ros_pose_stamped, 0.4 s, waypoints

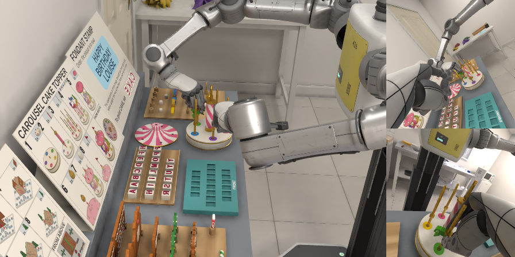R 568 -105 992, -30 -3 -95, -77 60 23, 4, tips 16 35 134, 17 63 136, 7 48 72, -11 45 64. L 489 300 1137, 9 -33 -94, -25 91 -34, 0, tips 27 -85 102, 31 -119 131, 5 -44 70, -10 -41 63. Base. Camera 560 1314 1768, 1 -86 -51, -100 -3 3
right_pose: {position: {x: 0.5681, y: -0.1055, z: 0.9919}, orientation: {x: 0.444, y: -0.883, z: -0.056, w: 0.142}}
right_gripper: {position: 0.0042}
right_thumb: {thumb_x: 0.0160, thumb_y: 0.0349, thumb_z: 0.1340}
right_index: {index_x: 0.0169, index_y: 0.0632, index_z: 0.1356}
right_middle: {middle_x: 0.0072, middle_y: 0.0475, middle_z: 0.0716}
right_ring: {ring_x: -0.0106, ring_y: 0.0450, ring_z: 0.0639}
left_pose: {position: {x: 0.4890, y: 0.3001, z: 1.1375}, orientation: {x: -0.131, y: 0.976, z: -0.172, w: 0.023}}
left_gripper: {position: 0.0000}
left_thumb: {thumb_x: 0.0272, thumb_y: -0.0852, thumb_z: 0.1022}
left_index: {index_x: 0.0311, index_y: -0.1188, index_z: 0.1311}
left_middle: {middle_x: 0.0053, middle_y: -0.0436, middle_z: 0.0703}
left_ring: {ring_x: -0.0105, ring_y: -0.0410, ring_z: 0.0633}
base: {forward: 0.0000, left: 0.0000, turn_left: 0.000}

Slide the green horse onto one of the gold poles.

right_pose: {position: {x: 0.5681, y: -0.1054, z: 0.9918}, orientation: {x: 0.444, y: -0.883, z: -0.056, w: 0.142}}
right_gripper: {position: 0.0066}
right_thumb: {thumb_x: 0.0159, thumb_y: 0.0332, thumb_z: 0.1342}
right_index: {index_x: 0.0169, index_y: 0.0643, index_z: 0.1357}
right_middle: {middle_x: 0.0071, middle_y: 0.0474, middle_z: 0.0714}
right_ring: {ring_x: -0.0105, ring_y: 0.0450, ring_z: 0.0638}
left_thumb: {thumb_x: 0.0273, thumb_y: -0.0850, thumb_z: 0.1025}
left_middle: {middle_x: 0.0055, middle_y: -0.0435, middle_z: 0.0698}
